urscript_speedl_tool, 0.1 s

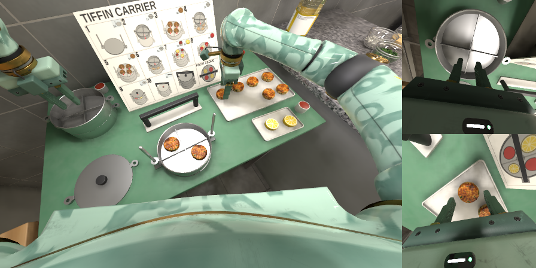R 95 396 409, 0 100 0, -6 0 100, 66. L -406 321 275, 0 100 0, 90 0 44, 29. Base. Camera 435, 0 89 46, 100 0 0

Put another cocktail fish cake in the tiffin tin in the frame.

speedl(in_tool([0.002, -0.005, 0.057, 0.00, 0.00, 0.00]), a=5) # right
rq_move(101) # right
speedl(in_tool([0.000, 0.000, 0.000, 0.00, 0.00, 0.00]), a=5) # left
rq_move(189) # left
set_base([0.000, 0.000, 0.00])
